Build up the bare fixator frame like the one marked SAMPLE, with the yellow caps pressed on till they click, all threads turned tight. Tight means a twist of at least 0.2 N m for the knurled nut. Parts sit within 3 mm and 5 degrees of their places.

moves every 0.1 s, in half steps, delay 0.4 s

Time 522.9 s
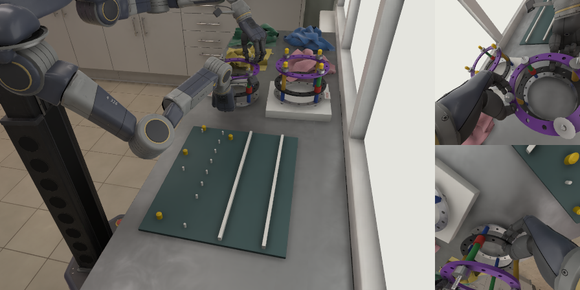C538 R504646508519531593494595470000t515539623i523553625m506552626r490543556l478542551e452614406 L524625540500600500435501576031t516476624i524429625m506430625r490460562l478460556e434580581

L497498499502496499500t499507500i500498500
L497496499502492499500
L497494499500490500500t500503500
L497492499500478500500t500499500
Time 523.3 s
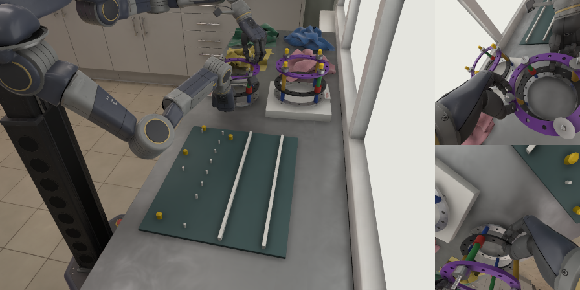C538 R504646508519531593494595470000t515539623i523553625m506552626r490543556l478542551e452614406 L524625540500600500435500576030t515474624i523429625m506430625r490460565l479461559e434580581

L497492499500464500500
L497494497500452500500e483472511
L497496497499440498500
L497498497499434498500
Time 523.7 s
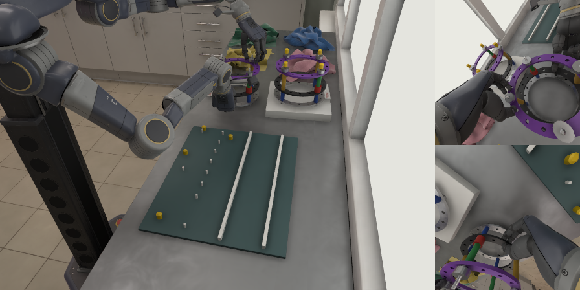C538 R504646508519531593494595470000t515539623i523553625m506552626r490543556l478542551e452614406 L524625540500600500429500571037t515480624i524428625m506429625r490460566l479461560e434580582

L498498496500434500500
L498500496500444500500
L498502496499458498500e513480495
L497502499500478500500
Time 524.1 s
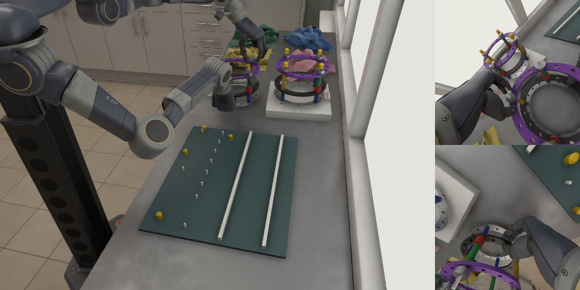C538 R504646508519531593494595470000t515539623i523553625m506552626r490543556l478542551e452614406 L524624540500600500407500538035t515478624i524428625m506429625r490460566l479461560e429574584

hold
L497498499500498500500
hold
hold
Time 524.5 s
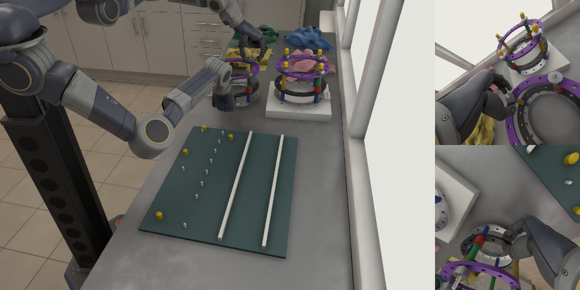C538 R504646508519531593494595470000t515539623i523554625m506552626r490543556l478542551e452613406 L524624540501600501400501502035t515478624i524428625m506429625r490460566l479461560e431568584

L498498494
hold
hold
hold
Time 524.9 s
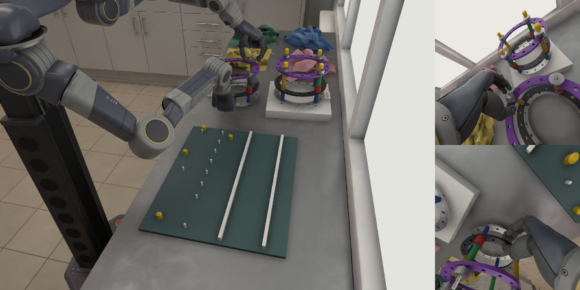C538 R504646508519531593494595470000t515539623i523553625m506552626r490543556l478542551e452613406 L524624540500600501400500500035t515478624i524428625m506429625r490460566l479461560e431567584

Lt500496500i500505500m500504500
hold
Lt500496500m500504500
Lt500497500i500505500m500504500
Lt500497500m500504500
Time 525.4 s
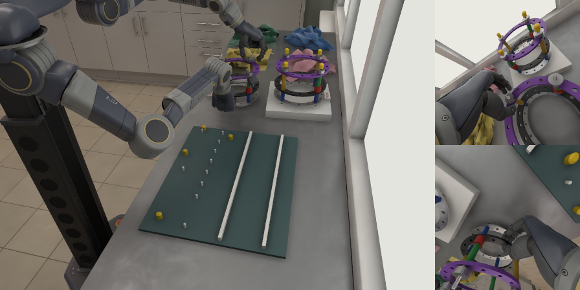C538 R504646508519531593494595470000t515539623i523553625m506552626r490543556l478542551e452613406 L524624540500600501400500500035t515478624i524428625m506429625r490460566l479461560e431568584

Lt500497500i500505500m500504500
Lt500497500i500505500m500504500
Lt500501500i500503500m501500500
Lt501487497i499506498m500506498r500500499l500500499
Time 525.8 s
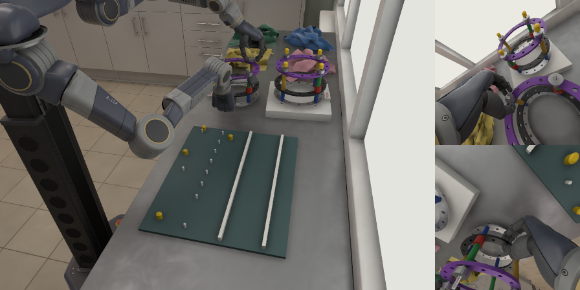C538 R504646508519531593494595470000t515539623i523553625m506552626r490543556l478542551e452613406 L524625540500600501400500500025t515474624i524434625m506434625r490460566l479461560e431568584

Lt503473490i498512495m499512494r500500497l500500497
Lt505463484i497517493m499517492
Lt505465484r500500497l501500497
L499498498500510500500t505465484i497517493m499518492r500500497l501499497
L499500498500530500500
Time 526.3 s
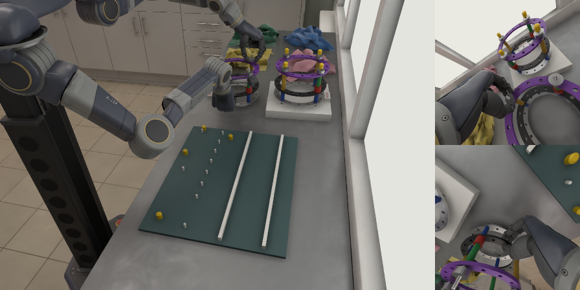C538 R504646508519531593494595470000t515539623i523553625m506552626r490543556l478542551e452613406 L524625540500600501400500500019t515471624i524438625m506437625r490460565l479461559e431568584

L497500499500542500500r500500497l500500498
L497500499500544500500m501516492r500500497l500500498
L499500498500546500500
L497500497500546500500e503526497
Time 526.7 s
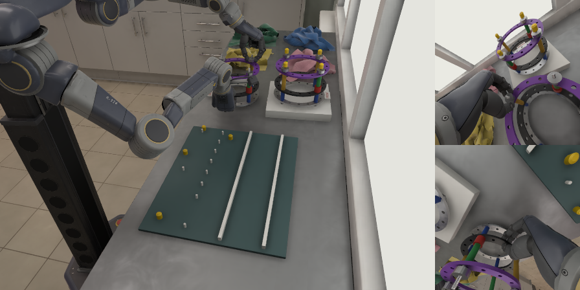C538 R504646508519531593494595470000t515539623i523553625m506552626r490543556l478542551e452613406 L524625540500600500400500507016t515469624i524439625m505438625r491460561l479460555e431568584

L497500497500546500500t499467485i496518493r499499498l500499498
L496500495500548500500
L496500495500538500500t494468485i497521492m501514493
Lt492469486m502513494r500498499l500499499
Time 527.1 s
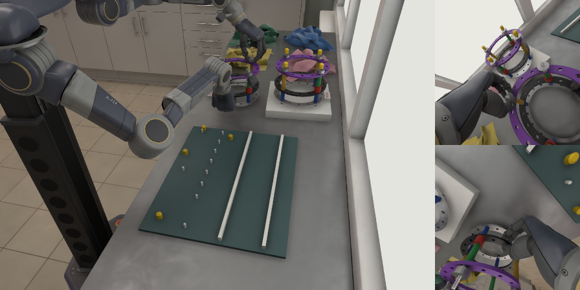C538 R504646508519531593494595470000t515539623i523553625m506552626r490543556l478542551e452613406 L524625540500600500408500540014t520468623i524438625m504440624r491460558l479460553e430573585

L495500493502506499500
Lt490469485
hold
Lt489468485i495520492
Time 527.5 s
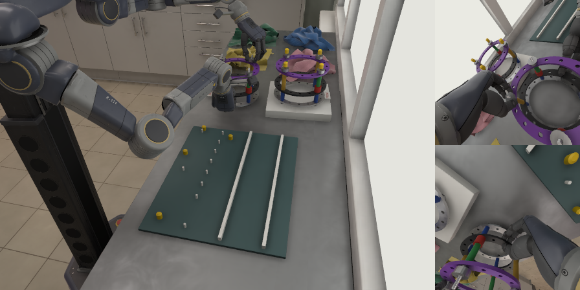C538 R504646508519531593494595470000t514539623i523553625m506552626r490543556l478542551e452613406 L524625540501600499423501564013t524467623i524437625m504442624r490459557l478459551e432578583

Lt495483495i497510497m500507497
Lt501500500i501500500m500501500
Lt500501500i501499500m500499500
Lt500502500i501497500m500497500
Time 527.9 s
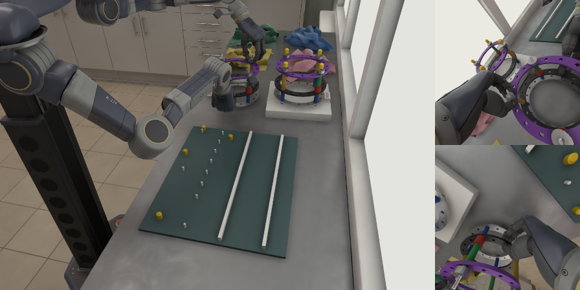C538 R504646508519531593494595470000t514539623i523553625m506552626r490543556l478542551e452613405 L524625540501600500423501564014t524468623i526437625m506441624r490458556l478458551e432578583

Lt499503500i500496500m500496500
Lt496506500i499495500m501492500r500501502l500501501
Lt493505500m501493500r500503503l501502505
Lt493503501i498498500r500502506l500501504
Lt495501501i498499500m500498501r500501504l501502504
